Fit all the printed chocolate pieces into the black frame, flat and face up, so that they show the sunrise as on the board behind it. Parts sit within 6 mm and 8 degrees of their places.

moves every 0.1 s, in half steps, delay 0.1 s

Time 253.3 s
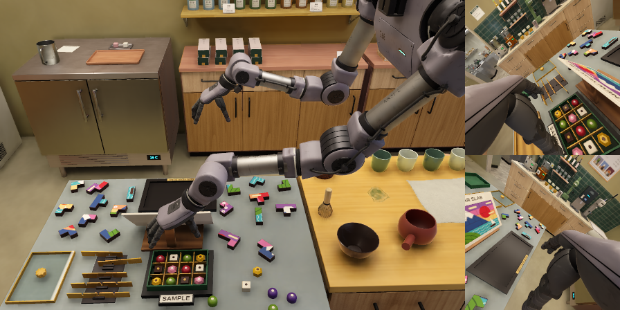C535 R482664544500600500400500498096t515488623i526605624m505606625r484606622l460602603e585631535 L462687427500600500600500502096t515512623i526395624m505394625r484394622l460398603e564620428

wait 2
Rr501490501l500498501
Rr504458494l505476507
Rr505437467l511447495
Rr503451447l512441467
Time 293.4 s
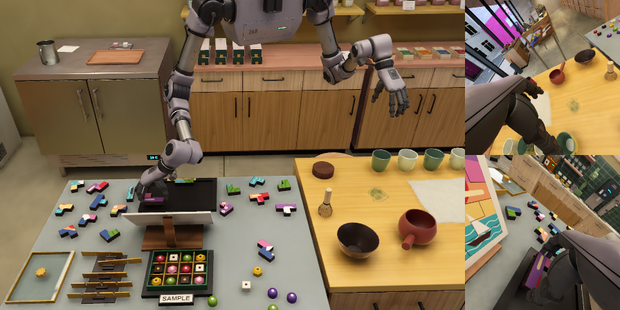C535 R427727510500600500400500498070t515503624i524588625m505588625r488543555l472540550e446659590 L641660557500600500464500593096t515512623i526395624m505394625r484394622l460398603e616660642

R500508500
R500506500
R500506500
R500506500
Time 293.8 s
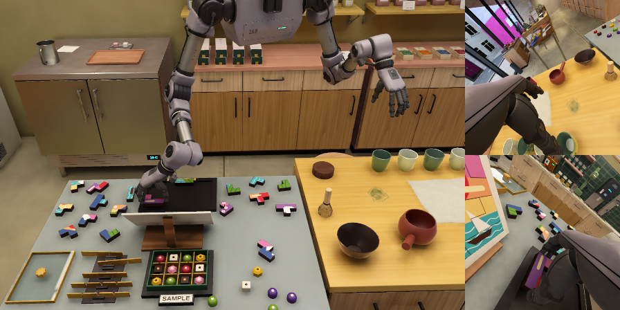C535 R427729510500600500400500498070t515503624i524588625m505588625r488543555l472540550e447659589 L641660557500600500464500593096t515512623i526395624m505394625r484394622l460398603e616660642

R499506498
R498504497
R497504500
R499502498
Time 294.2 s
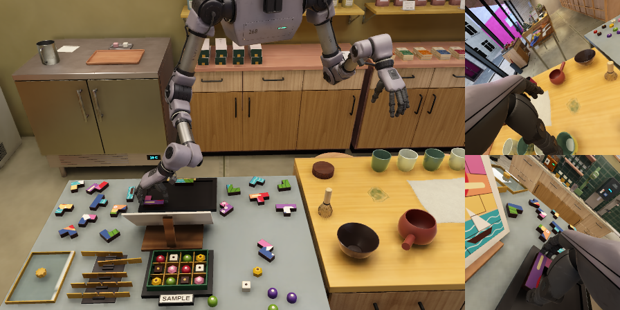C535 R427730509500600500400500498070t515503624i524588625m505588625r488543555l472540550e447659589 L641660557500600500464500593096t515512623i526395624m505394625r484394622l460398603e616660642

hold
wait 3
R499500498
hold
hold
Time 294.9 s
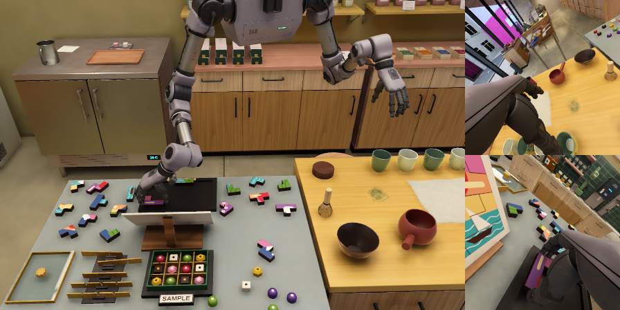C535 R427730509500600500400500498070t514503624i524588625m505588625r488543555l472540550e447659589 L641660557500600500464500593096t515512623i526395624m505394625r484394622l460398603e616660642

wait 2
Rt500508501i500496501m500497500
R500500500t500503500i500499500m500499500
R500502500t500499500i500500499m500501500
Ri500501500
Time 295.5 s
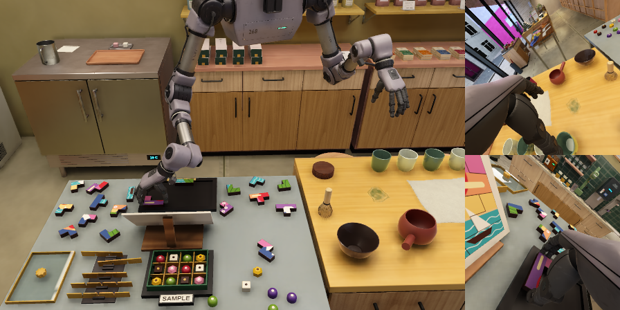C535 R427730509500600500400500498072t514502624i524588625m505589626r488543555l472540550e447659589 L641660557500600500464500593096t515512623i526395624m505394625r484394622l460398603e616660642

Ri500501500m500501500
Rt500499500i500501500m500501500
R500496500t500497500i500503500m500503500
R500492500t500497500m500503500
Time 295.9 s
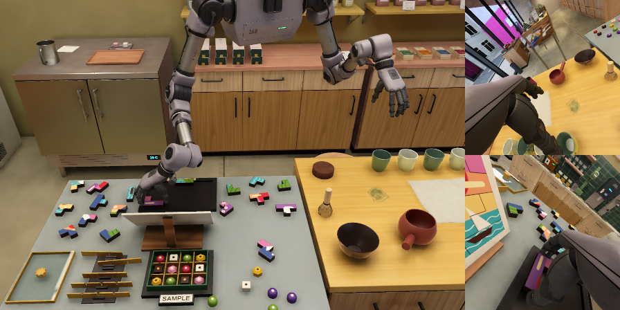C535 R427730509500600500400500498075t514500624i524590625m505590625r488543555l472540550e447659589 L641660557500600500464500593096t515512623i526395624m505394625r484394622l460398603e616660642

R500484500t501499500i500504500m500503500r500499504l500499503
R500478500t501501500i500502500r500497506l501498505
R498484501t501502500r500497507l501498506
R498492501r500499506l500499505
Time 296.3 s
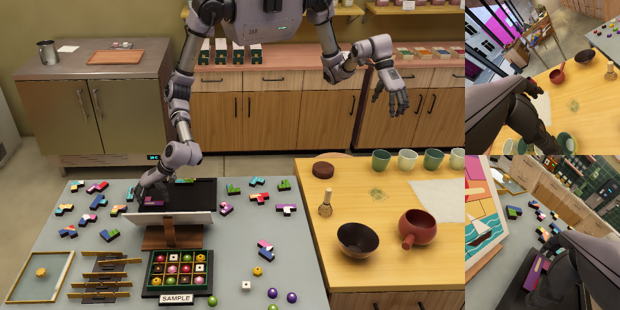C535 R427727509499600500400500498080t515499624i525594625m505593626r489540560l473538554e445659589 L641660557500600500464500593096t515512623i526395624m505394625r484394622l460398603e616660642

Rl500499504
Rr500501503
R497500500t500503500i500497500m500498500
R480494507499498498500t500507500i499494500m500495500r500500501
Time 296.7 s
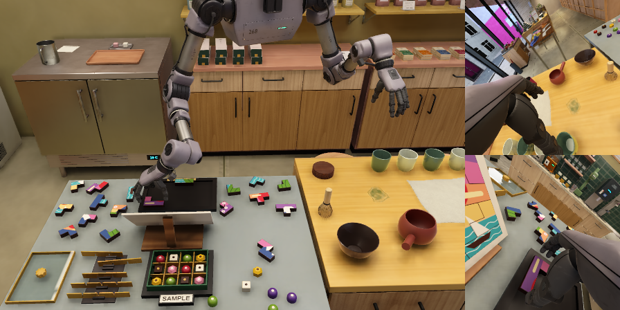C535 R426726509500600500400500498079t515500624i525594625m505593625r489540566l473537559e445659589 L641660557500600500464500593096t515512623i526395624m505394625r484394622l460398603e616660642

R458490514499496498500i499491500m500492500
R429490526500494500500t500506500m500495500
R411496532500492500500t500506500i499494500m500495500
R399498536500490500500t500503500i500498500m500499499
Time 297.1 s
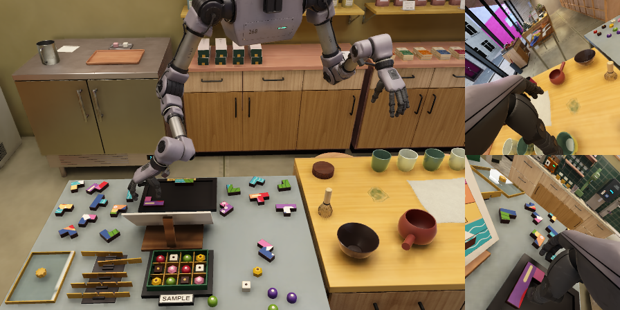C535 R416725513500600500400500495063t515508624i524585625m505586626r489540566l473537559e432652594 L641660557500600500464500593096t515512623i526395624m505394625r484394622l460398603e616660642

R398500538500488500500t500507500i500496500m500496499r500500498l500501499
R398500538500488500500t500502500i500499500m500498500r500500499l500501500
R401500538500490500500t500504500i500498500m500498500
R399498536500490500500t500499500i500501500r500500501l500500501
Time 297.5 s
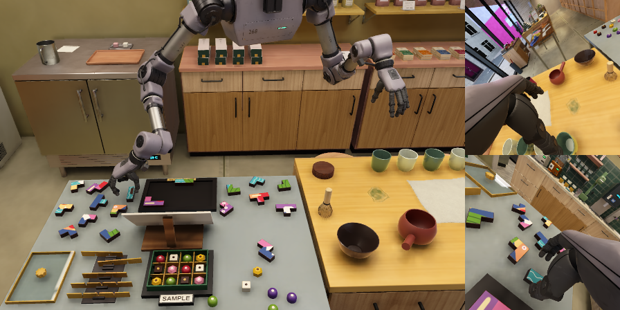C535 R396725520500600500401500487054t515513624i524581625m505583625r489540565l473538559e416638598 L641660557500600500464500593096t515512623i526395624m505394625r484394622l460398603e616660642

R399498536500490500500
R398500538500490500500
R402500537498490501500t500499500
R401500538498490501500
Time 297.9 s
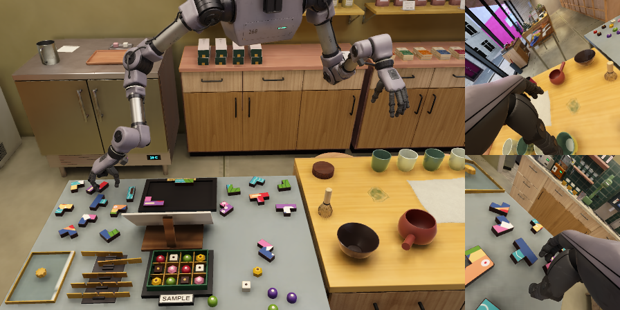C535 R375725528500600500402500480055t515512624i524582625m505582625r489540566l473538560e407626599 L641660557500600500464500593096t515512623i526395624m505394625r484394622l460398603e616660642

R401500538500490500500
R398500538500490500500
R405500534501490502500
R423508528501492502500
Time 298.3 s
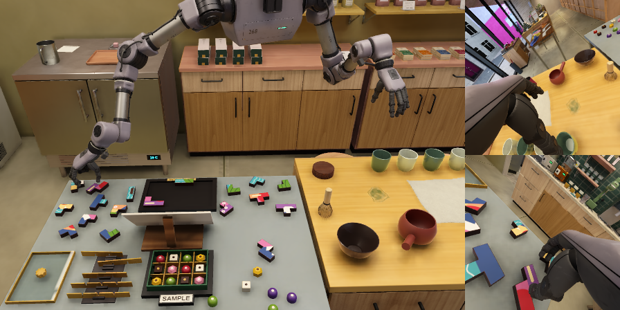C535 R354725535501600500404501473055t515512624i524582625m505582625r489540566l473538560e405623598 L641660557500600500464500593096t515512623i526395624m505394625r484394622l460398603e616660642

R447516520498494501500
R477514510
hold
R500500500501500502500
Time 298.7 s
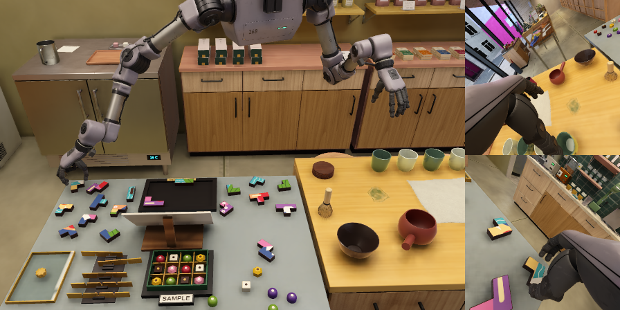C535 R345727539500600499405500469055t515512624i524582625m505582625r489540566l473538560e408627597 L641660557500600500464500593096t515512623i526395624m505394625r484394622l460398603e616660642

hold
hold
R499508498
R497514500
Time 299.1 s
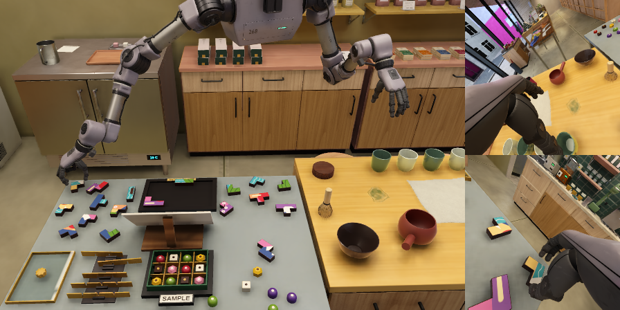C535 R345727539500600500405500469055t515512624i524582625m505582625r489540566l473538560e408628597 L641660557500600500464500593096t515512623i526395624m505394625r484394622l460398603e616660642

R499520498
R500520500
R501518502
R501514502
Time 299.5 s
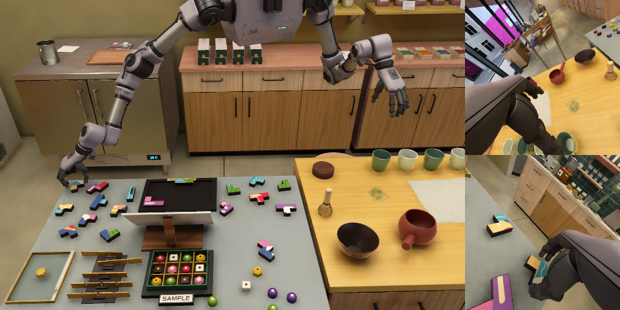C535 R345731539500600500405500469055t515512624i524582625m505582625r489540566l473538560e412633595 L641660557500600500464500593096t515512623i526395624m505394625r484394622l460398603e616660642

R500508500
hold
hold
hold
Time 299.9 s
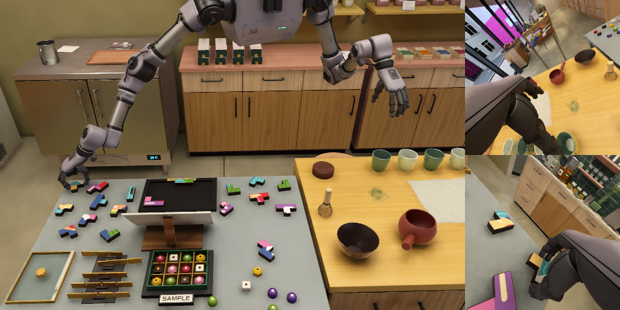C535 R345732539500600500405500469055t515512624i524582625m505582625r489540566l473538560e413634594 L641660557500600500464500593096t515512623i526395624m505394625r484394622l460398603e616660642

Rt500504500i500496500m500497500
Rt500505500i500495500m500495500
Rt500505500i500495500
Rt500504500i500495500m500496500
Rt500501500i500499500m500500501
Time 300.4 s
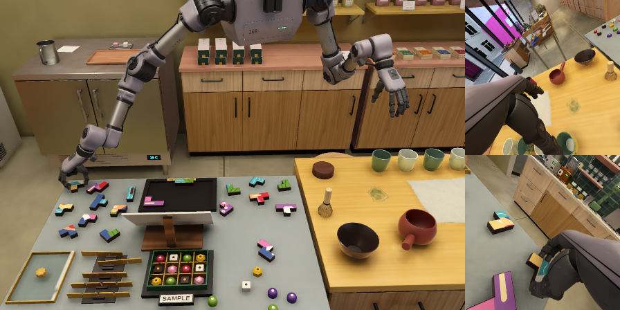C535 R345732539500600500405500469047t515515624i523577625m505578625r489540566l473538560e413634594 L641660557500600500464500593096t515512623i526395624m505394625r484394622l460398603e616660642

Rt500505500i500498500m500499500r500500499l500500499
Rt501510499i500497500m500497499r500500497l500500497
Rm500496499
R500496500t501509499i500494499m500495499r500500497l500500498
R500490500r500500497l500500498
R499480498t500509499l500500498
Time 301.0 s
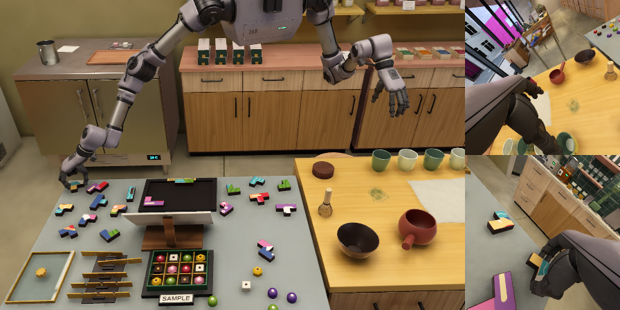C535 R345732539500600500405500469045t515517624i523577625m505577625r489540562l473538557e412633595 L641660557500600500464500593096t515512623i526395624m505394625r484394622l460398603e616660642

R497470500r500500497l500500498
R500468500
R501476502r500501497l500501498
R513484497
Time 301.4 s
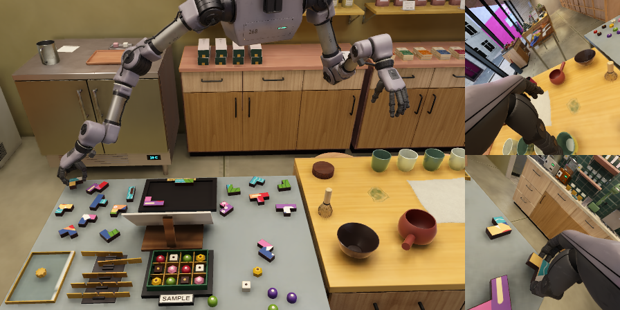C535 R345726539500600500405500469045t515517624i523577625m505577625r489540559l473538554e407626598 L641660557500600500464500593096t515512623i526395624m505394625r484394622l460398603e616660642

R532486496499504498500
R561488494500508500500t501510499r500501499l500501498
R588494493502510499500
R608500490502510499500
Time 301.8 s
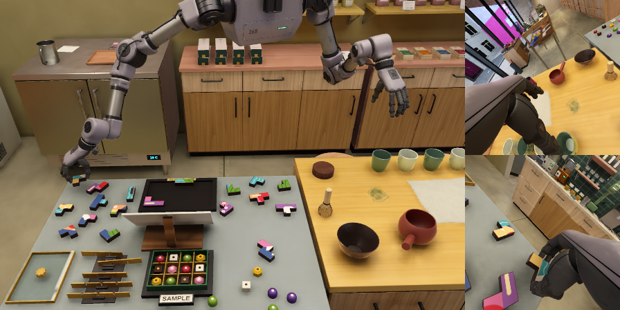C535 R353724538499600500404499473045t515517624i523577625m505577625r488542557l472539552e403619600 L641660557500600500464500593096t515512623i526395624m505394625r484394622l460398603e616660642

R612500488500512500500m500495499r500501499l500501499
R612500488499512498500
R612500488500512497500
R613502489502512499500
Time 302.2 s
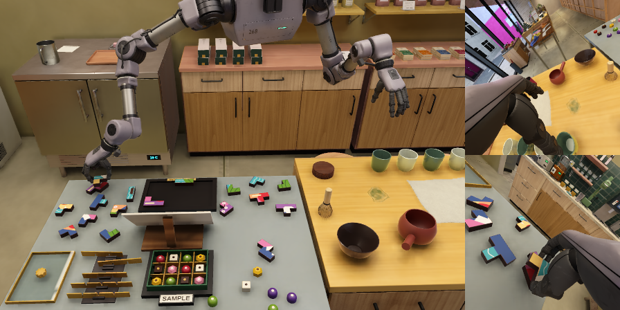C535 R376723536500600499402500481045t515517624i523577625m505577625r488543556l472540551e405622603 L641660557500600500464500593096t515512623i526395624m505394625r484394622l460398603e616660642

R613502489500512500500
R610502489500510500500
R610500489502510499500
R613500489502512499500
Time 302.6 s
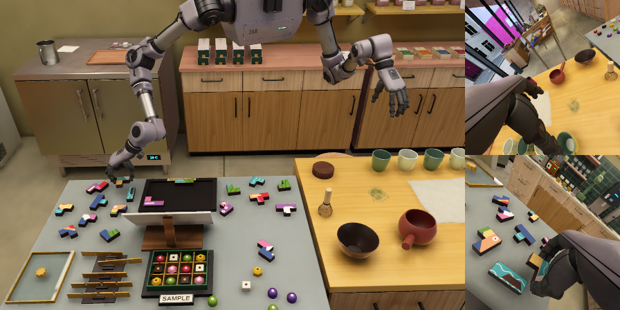C535 R399723534499600500401499489045t515517624i523577625m505577625r488543556l472540551e415636608 L641660557500600500464500593096t515512623i526395624m505394625r484394622l460398603e616660642

R614502488499512498500
R598506490499510498500
R572512493500508500500
R539512495
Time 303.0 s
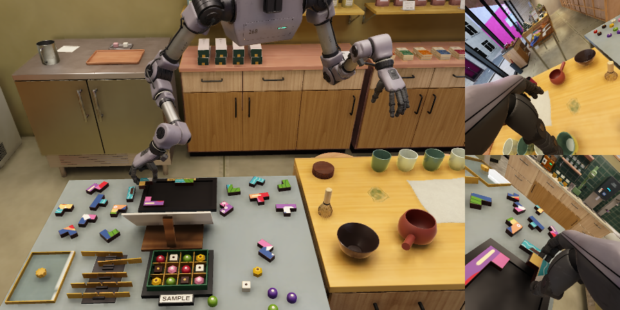C535 R420724532500600499400500497045t515517624i523577625m505577625r488543556l472540551e432650609 L641659557501600500464500593096t515512623i526395624m505394625r484394622l460398603e616660642

R516506498
Rt502510499
R498500501
hold
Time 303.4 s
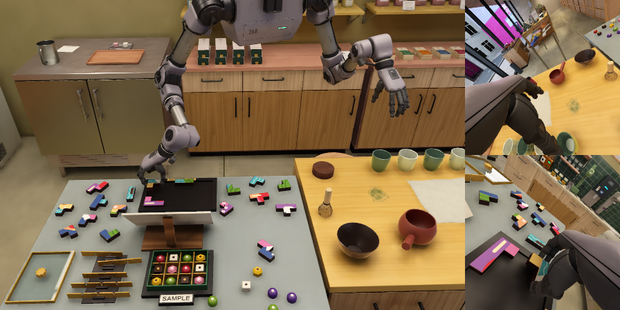C535 R424725531500600500400500498045t515517625i523577625m505577625r488543556l472540551e434652609 L641660557500600500464500593096t515512623i526395624m505394625r484394622l460398603e616660642

hold
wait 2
R500502500
R500508500502500499500
R500512500
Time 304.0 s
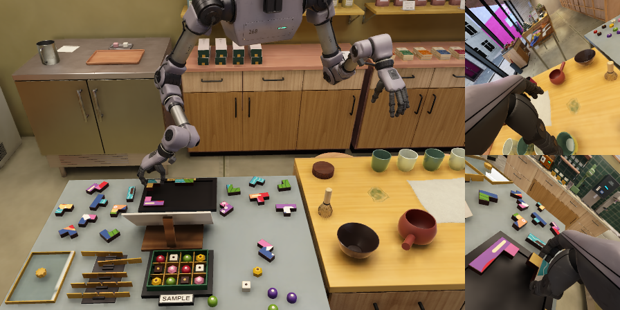C535 R424726532500600500400500498045t516517625i523577625m505577625r488543556l472540551e435653609 L641660557500600500464500593096t515512623i526395624m505394625r484394622l460398603e616660642

R499512498
R500510500
R500508500
R500506500
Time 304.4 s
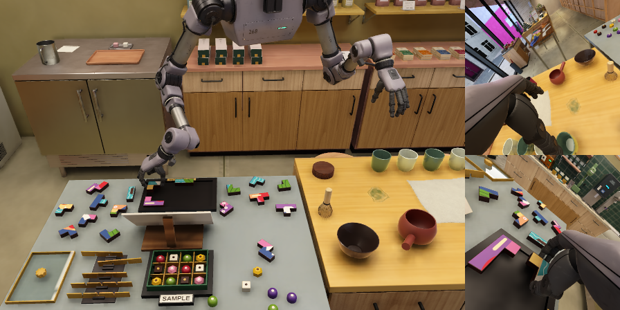C535 R424728532500600500400500498045t516517625i523577625m505577625r488543556l472540551e436653609 L641660557500600500464500593096t515512623i526395624m505394625r484394622l460398603e616660642

R500506500
R498506501
R498506501
R497504500
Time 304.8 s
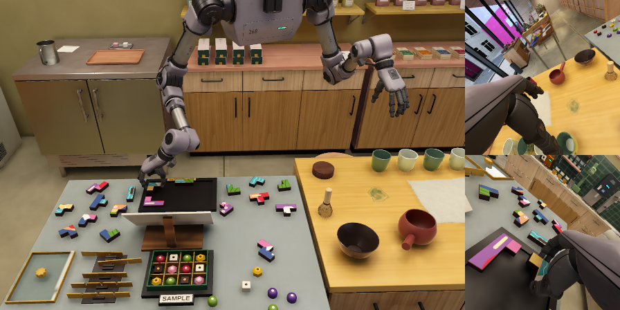C535 R424729532500600500400500498045t516517625i523577625m505577625r488543556l472540551e436654609 L641660557500600500464500593096t515512623i526395624m505394625r484394622l460398603e616660642

hold
hold
hold
R500502500t500505500i500498500m500498500
Rt501500500i500499500m500499500
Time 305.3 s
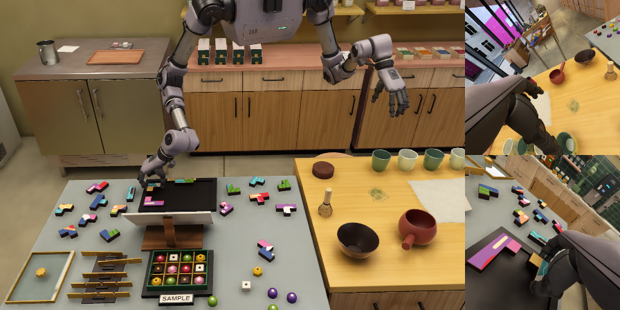C535 R423730532500600500400500498046t516516625i523577625m505577625r488543556l472540551e437654609 L641660557500600500464500593096t515512623i526395624m505394625r484394622l460398603e616660642

R500502500t500499500i500501500m500501500
hold
Rt500499500i500501500m500501500
Ri500501500m500502500
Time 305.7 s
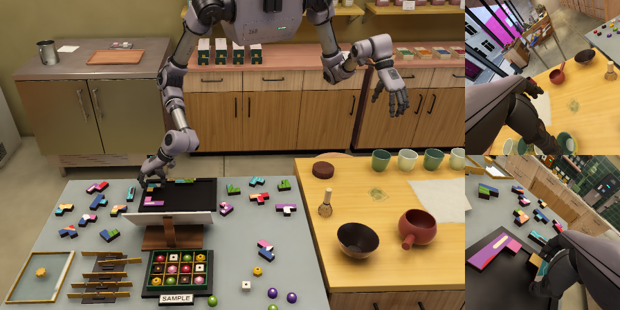C535 R423730531500600500400500498049t516514625i523578625m505578625r488543556l472540551e437654609 L641660557500600500464500593096t515512623i526395624m505394625r484394622l460398603e616660642

Rt500497500i500503500m500503500
Rt500498500i500502500m500502500
Rr500498504l500498504
Rt499500500r500499505l501497505
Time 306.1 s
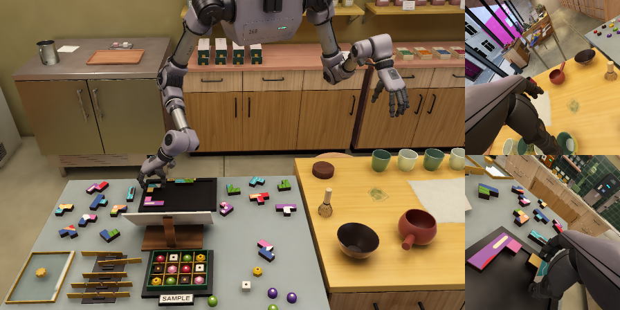C535 R423730531500600500400500498053t516512625i524580625m505581625r488542557l472540552e437654609 L641660557500600500464500593096t515512623i526395624m505394625r484394622l460398603e616660642

R500498500t499499500i500502500m500501500r500499505l501498506
R500490500r500499506l500499505
R500480500500502500500m500501500
R494474495500514500500r500499504l500500502
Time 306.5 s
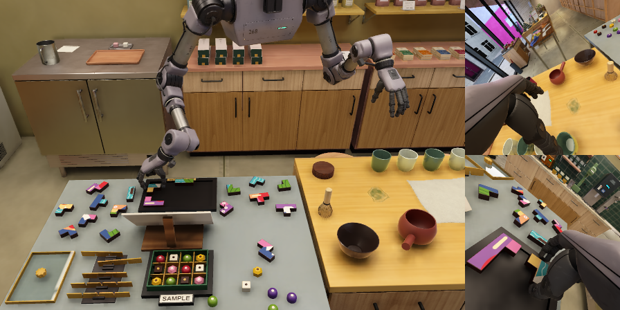C535 R423728532500600500400500498055t515512625i524582625m505581625r489540564l473537558e436653609 L641660557500600500464500593096t515512623i526395624m505394625r484394622l460398603e616660642

R487476487500530500500
R480484477500548500500
R474494472500564500500
R470498470500572500500
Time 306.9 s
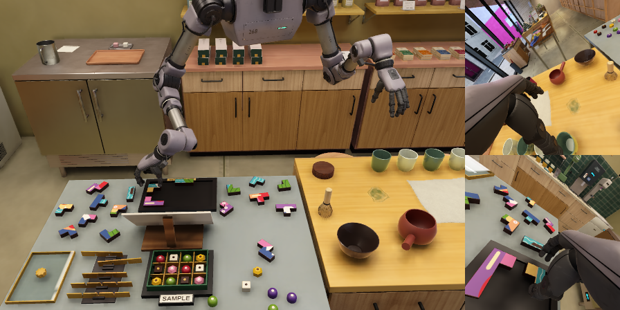C535 R420725528501600500404501529055t515512625i524582625m505582625r489540566l473538559e434653599 L641660557500600500464500593096t515512623i526395624m505394625r484394622l460398603e616660642

R471498469500574500500
R471500472501572502500
R473500471501568502500
R477500477502556499500
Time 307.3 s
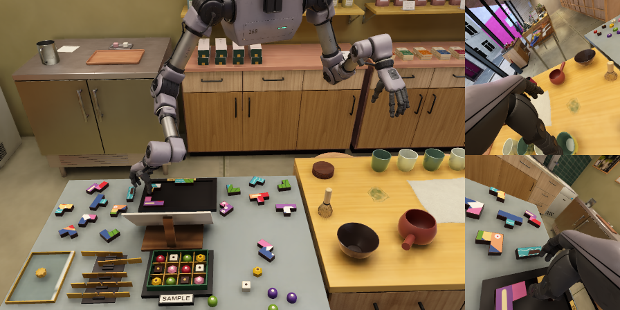C535 R414725522500600500431500573055t515512625i524582625m505582625r489540566l473538559e436652582 L641660557500600500464500593096t515512623i526395624m505394625r484394622l460398603e616660642

R485498484502538499500
R492500496500518500500
hold
hold
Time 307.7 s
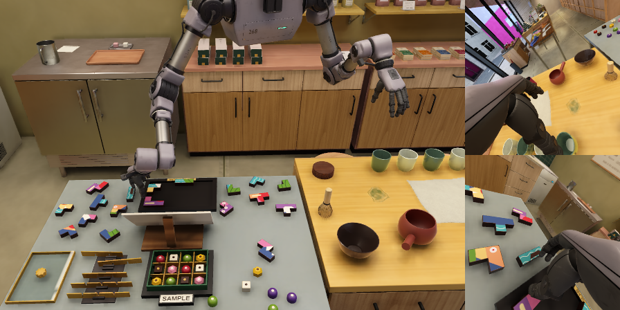C535 R412725520500600500445500584055t515512625i524582625m505582625r489540566l473538559e436651576 L641660557500600500464500593096t515512623i526395624m505394625r484394622l460398603e616660642

hold
hold
B505495496
B512487488
B522477479
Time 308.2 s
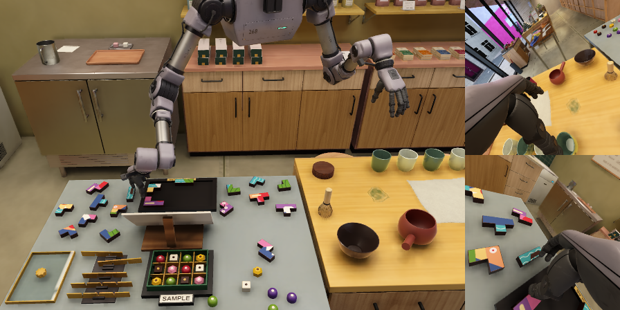C535 R411725520500600500445500584055t515512625i524582625m505582625r489540566l473538559e434651574 L640660555500600501465500594096t515512623i526395624m505394625r484394622l460398603e615660639

B530468471
B536461465
B541455460
B544451456
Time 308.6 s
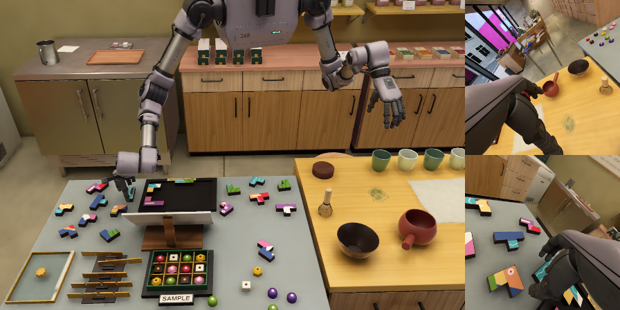C535 R393725514500600500453500588055t515512625i524582625m505582625r489540566l473538559e420651565 L625659529500600500473500596096t515512623i526395624m505394625r484394622l460398603e607660612

R498498497 B545450455
B545450455
B542454459
B537459464
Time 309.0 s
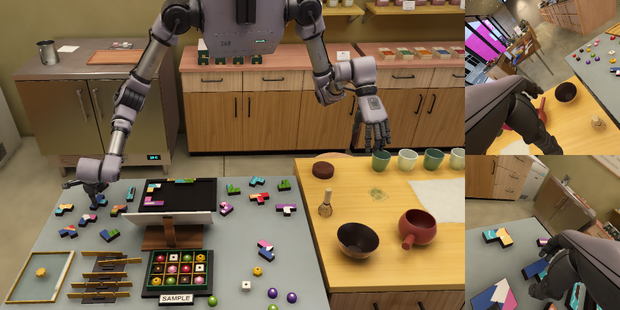C535 R366725507500600499464501593055t515512625i524582625m505582625r489540566l473538559e400651556 L598660493500600500485500599096t515512623i526395624m505394625r484394622l460398603e591660578

B530467471
B523476478
B514485485
B506494494
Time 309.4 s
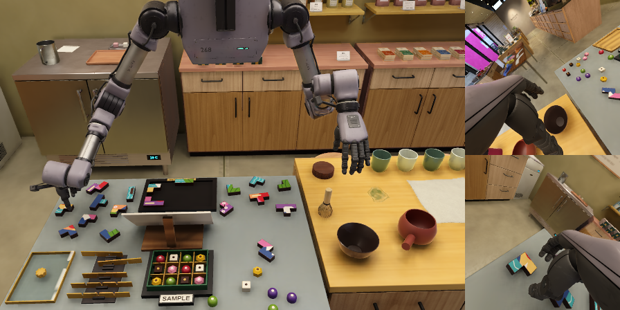C535 R349725505500600499472501596055t515512625i524582625m505582625r489540566l473538559e388651551 L579660472500600500493500600096t515512623i526395624m505394625r484394622l460398603e581660560

hold
hold
hold
hold
